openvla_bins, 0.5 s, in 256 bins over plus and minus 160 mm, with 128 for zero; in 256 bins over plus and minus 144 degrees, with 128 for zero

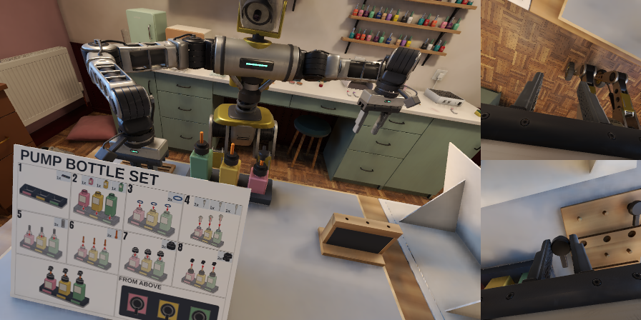R -237 50 550, -11 78 61, -98 -18 5, 26. L 406 -99 700, -11 78 62, -99 -6 -10, 52. Base. Camera 533, 11 -78 -62

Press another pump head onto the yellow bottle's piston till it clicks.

226 82 123 128 128 128 40 128 128 128 128 128 128 121 128 128 128
